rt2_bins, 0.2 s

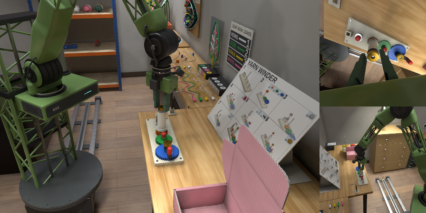R 719 1 122, 1 0 -100, 98 -19 1, 35. Base. Camera 1128 -697 580, -45 75 -48, 86 51 0

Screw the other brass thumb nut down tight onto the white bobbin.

0 128 128 128 128 128 190 169 128 128 128
